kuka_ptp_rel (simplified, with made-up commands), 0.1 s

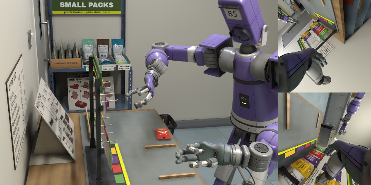R joints 91 81 -76 130 39 -34 -31, 521 -257 243, 86 -29 -41, 24 96 -17, 78, tips 15 0 124, 23 93 125, 7 93 126, -10 40 66. L joints 90 39 -71 42 -3 43 -23, 765 267 252, 99 -11 11, 10 99 11, 40, tips 15 -19 125, 24 -74 125, 7 -74 125, -10 -40 66. Torso joints 470. Base. Camera 1473 853 757, -63 -71 -31, -75 66 2

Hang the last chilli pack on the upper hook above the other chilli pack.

R: PTP_REL {A1 0.98, A2 1.31, A3 -0.50, A4 -0.92, A5 13.81, A6 -1.99, A7 -13.06}
R: GRIP(77.4)
L: PTP_REL {A1 0.00, A2 0.03, A3 0.00, A4 0.08, A5 0.00, A6 -0.05, A7 0.00}
L: GRIP(40.3)
